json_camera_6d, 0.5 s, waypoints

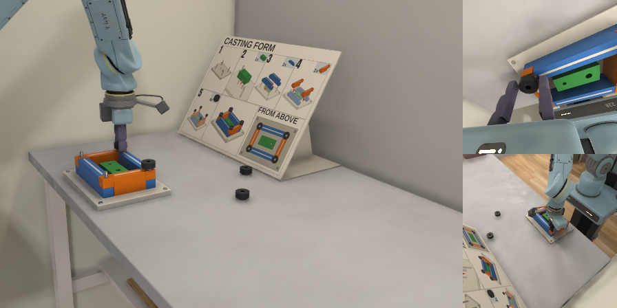R -244 -21 1057, -3 95 31, 38 30 -87, 36. Camera 390, 4 -95 -31
{"arm": {"position": [-0.244, -0.021, 1.057], "rotation": [0.923, -0.092, 0.374, 0.384, 0.303, -0.872], "gripper": 0.036}}

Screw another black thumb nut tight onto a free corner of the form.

{"arm": {"position": [-0.239, -0.023, 1.064], "rotation": [0.566, -0.237, 0.790, 0.823, 0.208, -0.528], "gripper": 0.036}}
